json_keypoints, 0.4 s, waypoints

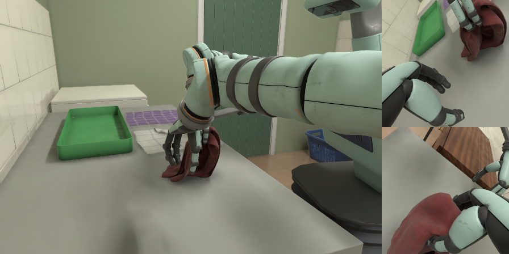R 475 -64 124, -1 -14 -99, 8 99 -14, 39, tips 13 14 104, 18 65 105, 3 65 105. L 532 103 117, -1 -1 -100, -57 82 0, 40, tips 13 -13 104, 18 -65 105, 3 -66 105. Base. Camera 554 628 346, -7 -96 -28, -100 7 0
{"right": {"points": [476.3, -46.8, 243.1, 473.0, -92.7, 128.5, 477.7, -34.7, 120.2], "thumb": [13.0, 13.8, 104.0], "index": [17.7, 65.1, 105.2], "middle": [3.3, 65.1, 104.8]}, "left": {"points": [533.0, 103.6, 237.3, 515.2, 127.1, 117.1, 549.6, 78.1, 117.4], "thumb": [12.7, -13.2, 104.4], "index": [17.6, -65.5, 105.5], "middle": [3.5, -66.0, 105.1]}, "base": [0.0, 0.0, 0.000]}

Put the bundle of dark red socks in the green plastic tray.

{"right": {"points": [476.4, -46.9, 243.5, 473.8, -85.6, 127.8, 477.3, -42.0, 121.5], "thumb": [13.1, 20.1, 104.1], "index": [17.7, 56.2, 105.2], "middle": [3.3, 55.9, 105.0]}, "left": {"points": [533.0, 103.7, 237.3, 515.2, 127.2, 117.1, 549.6, 78.2, 117.4], "thumb": [13.1, -13.3, 104.8], "index": [17.6, -65.7, 105.6], "middle": [3.5, -65.7, 105.4]}, "base": [-0.1, 0.0, 0.000]}
